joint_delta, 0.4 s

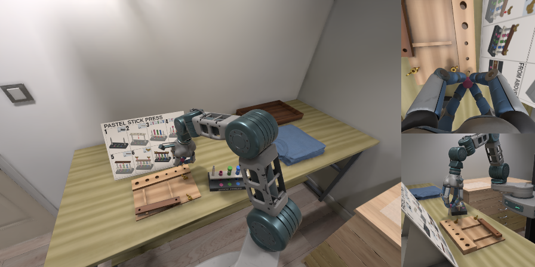R joints 50 -74 21 99 3 47 66, 590 46 121, 23 7 -97, 70 -71 12, 17, tips 0 -19 156, 18 0 157, 0 17 157, -18 0 157. Torso joints 539. Base. Camera 22 136 725, 75 -24 -61, -31 -95 0

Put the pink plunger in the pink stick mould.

R629399337684536371496485t500510495i483500491m500483491r517500491 B500500500
